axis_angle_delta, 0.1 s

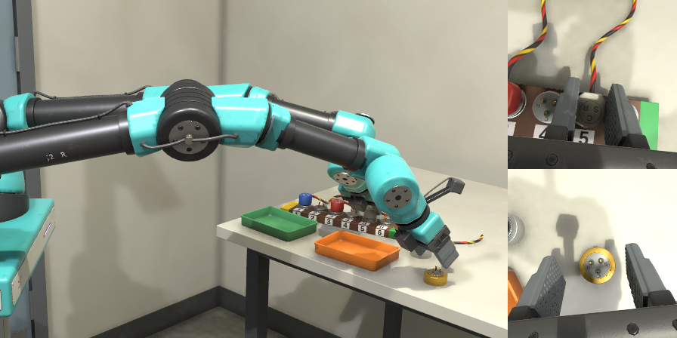R 946 -210 63, 57 26 -78, 42 -91 0, 62. L 891 100 55, 42 60 -68, 82 -58 0, 27. Camera 486 -1563 609, 8 96 -27, 100 -7 2

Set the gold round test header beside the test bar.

right position: 0.1 0.0 -0.3
left position: 0.0 0.0 -0.1; rotation: 0.06 0.37 -0.93 0.4; gripper: 0.0
